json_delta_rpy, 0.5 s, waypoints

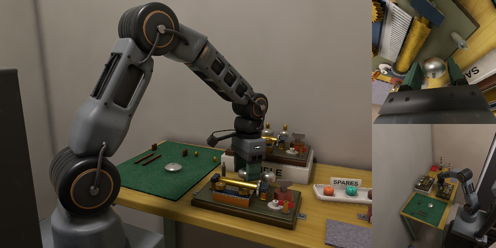R 440 -214 922, 0 0 -100, 69 72 0, 55. Base. Camera -324 -426 1261, 86 45 -25, 46 -89 -1

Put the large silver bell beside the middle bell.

{"arm": {"position": {"x": 0.2, "y": 2.0, "z": 12.0}, "rotation": {"roll": 0.1, "pitch": 0.0, "yaw": 0.0}, "grip": 0.73}}
